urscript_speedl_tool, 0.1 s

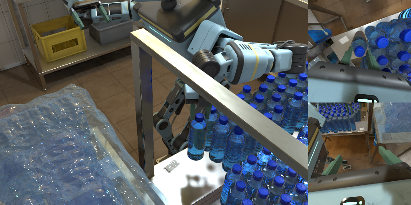R -250 582 1184, 49 59 -64, -75 -9 -66, 110. L 146 738 791, 0 100 0, 100 0 3, 40. Camera 949, -1 65 76, 100 1 0

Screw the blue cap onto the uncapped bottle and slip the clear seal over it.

speedl(in_tool([0.000, 0.000, 0.000, 0.00, 0.00, 0.00]), a=5) # right
rq_move(0) # right
speedl(in_tool([0.000, 0.000, 0.000, -0.02, -0.01, -1.92]), a=5) # left
rq_move(162) # left
